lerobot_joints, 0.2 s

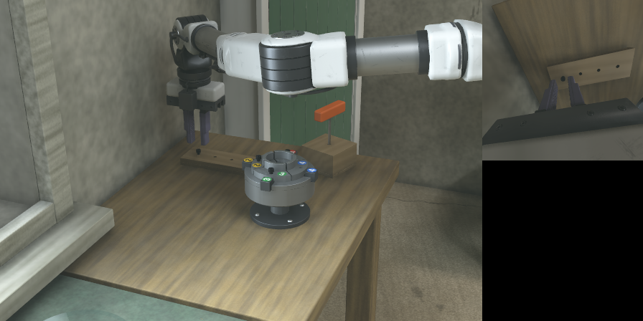R joints 0 86 95 69 93 84 47, 764 -351 53, 0 1 -100, -90 43 0, 22. Torso joints 662. Base. Camera 695 1112 687, -1 -90 -43, -100 3 -3
{"j1.pos": -0.4, "j2.pos": 85.9, "j3.pos": 94.5, "j4.pos": 68.7, "j5.pos": 92.6, "j6.pos": 84.5, "j7.pos": 46.7, "grip.pos": 20, "t1.pos": 661.7, "forward.pos": 0.0, "left.pos": 0.0, "turn_left.pos": 0.0}

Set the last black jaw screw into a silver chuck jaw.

{"j1.pos": -0.3, "j2.pos": 85.5, "j3.pos": 94.8, "j4.pos": 68.5, "j5.pos": 92.8, "j6.pos": 84.1, "j7.pos": 46.7, "grip.pos": 20, "t1.pos": 661.6, "forward.pos": 0.0, "left.pos": 0.0, "turn_left.pos": 0.0}
